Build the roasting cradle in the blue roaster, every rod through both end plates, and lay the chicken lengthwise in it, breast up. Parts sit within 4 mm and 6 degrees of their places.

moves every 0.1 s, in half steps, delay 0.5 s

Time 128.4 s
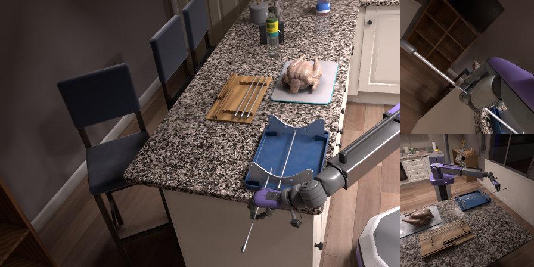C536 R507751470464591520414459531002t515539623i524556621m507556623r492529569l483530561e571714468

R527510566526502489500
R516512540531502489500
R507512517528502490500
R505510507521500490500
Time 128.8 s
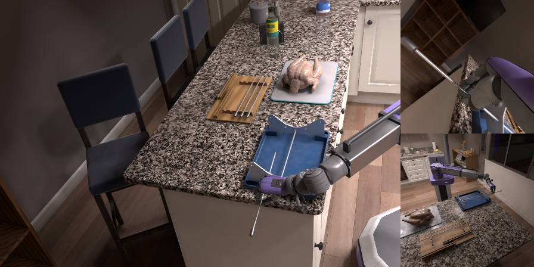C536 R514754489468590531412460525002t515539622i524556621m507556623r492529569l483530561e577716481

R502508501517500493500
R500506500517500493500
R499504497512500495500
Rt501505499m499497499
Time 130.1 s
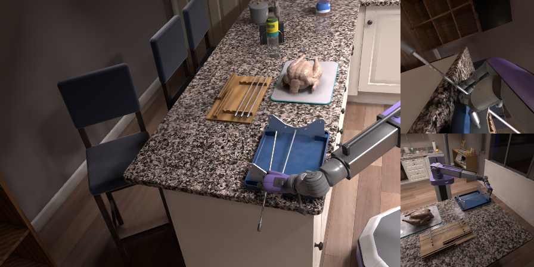C536 R519758501479579557407466514005t515538622i524557622m507557623r491529569l483530561e578722484

Rr499501503
Rr499501503l500501502
Ri500499500r500501503l500501502
Rm499499500r500501503l500501502
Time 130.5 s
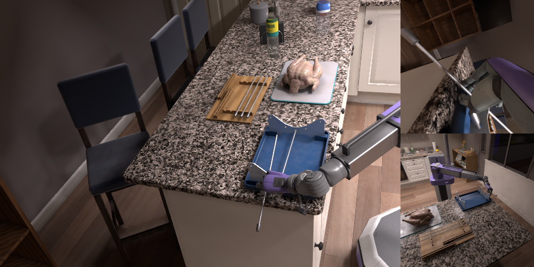C536 R519758501479579557407466514011t515535622i524560622m507560623r492529569l483530561e578722484

Rl500501502
Ri500499500r500500502l500501504
hold
Rl500500502
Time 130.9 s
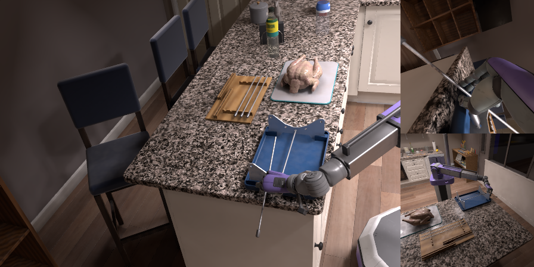C536 R519758501479579557407466514016t515533622i524563623m507563623r492531576l482532567e578721484

Rl500500501
Rl500500501
R504490497
R506478488
R510460480
R507444481
R505426494
R498406508
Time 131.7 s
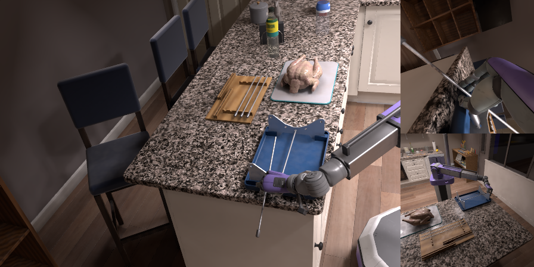C536 R519758501479579557407466514015t515533622i524562623m506562623r492531578l482532570e578721484

R501394530
R506394550
R519414573
R531442588
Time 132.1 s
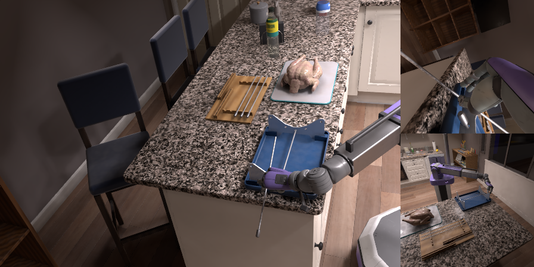C536 R520748497479579557407466514015t515533622i524562623m506562623r492531578l482532570e579713481

R535466590
R531482570
R520490544
R510496521
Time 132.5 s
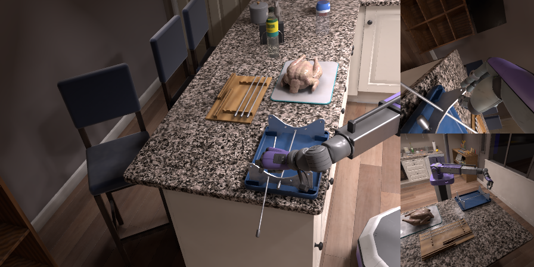C536 R521730504479580557407466514015t515533622i524562623m506562623r492531578l482532570e580700486

R503498508
hold
hold
hold
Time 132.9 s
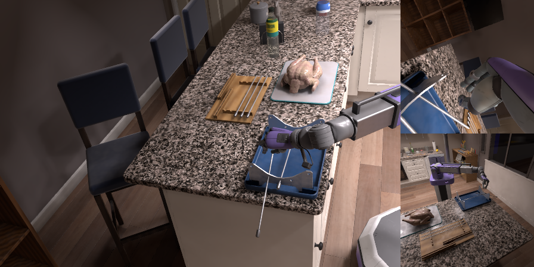C536 R526724519479580557407466514015t515533622i524562623m506562623r492531578l482532570e586693500

Rt500495501i500506501m500498498
Rt500483503i498520501m499489491
Rt500469502i497532499m499481482
Rt500465499i494532495m500479473
Rt501474497i495522495m501487477
Ri495510497m501494485
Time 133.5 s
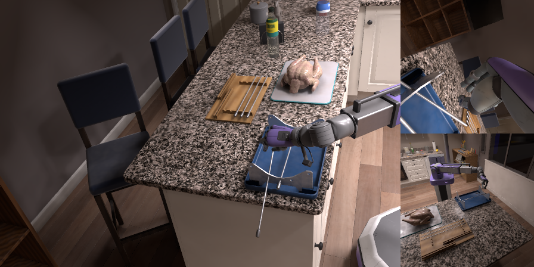C536 R527724520479579557407466514016t515532622i524564623m506562623r492531578l482532570e587693502

hold
Rm500499495
Rt500501500i500499501
R501502503499502497500t500505500i500495502
